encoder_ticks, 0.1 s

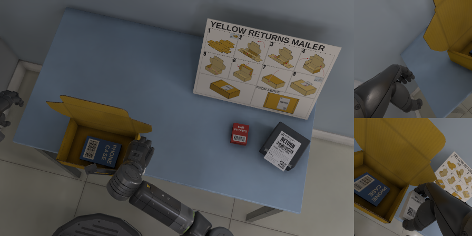R joints 50 43 -53 131 33 -98 64, 415 -149 902, -1 0 -100, 100 1 -1, 75, tips 14 4 124, 21 93 126, 4 94 125, -13 94 122, -27 90 109. L joints 38 64 -37 120 47 -67 36, 469 284 896, 7 1 -100, -98 19 -7, 57, tips 15 -11 124, 21 -83 125, 4 -83 125, -12 -83 121, -27 -85 109. Torso joints 275. Base. Camera 189 -330 2082, 31 7 -95, 24 -97 1
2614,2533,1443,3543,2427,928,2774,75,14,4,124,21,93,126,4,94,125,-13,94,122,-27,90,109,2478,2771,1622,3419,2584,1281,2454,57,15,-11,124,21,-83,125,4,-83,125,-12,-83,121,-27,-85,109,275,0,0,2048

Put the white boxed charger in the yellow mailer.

2650,2413,1388,3507,2381,860,2813,60,14,20,124,21,84,126,4,91,125,-13,92,122,-27,90,109,2478,2771,1623,3420,2585,1281,2454,58,15,-11,124,21,-84,125,4,-82,125,-12,-83,121,-27,-84,109,274,0,0,2048
